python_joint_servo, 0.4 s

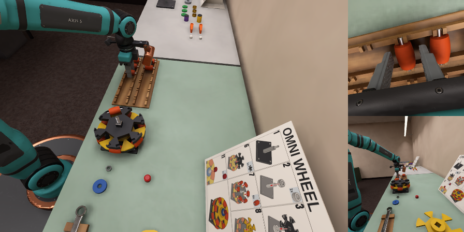R joints -51 -3 117 0 66 55, 399 413 30, 0 0 -100, 8 100 0, 42. Camera 590 -260 581, 3 60 -80, 100 2 5
arm.servo_j([-0.883, -0.057, 2.045, 0.003, 1.151, 0.957])
arm.gripper.move(0.042)

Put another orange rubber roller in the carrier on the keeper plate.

arm.servo_j([-0.884, -0.056, 2.046, 0.003, 1.151, 0.959])
arm.gripper.move(0.002)
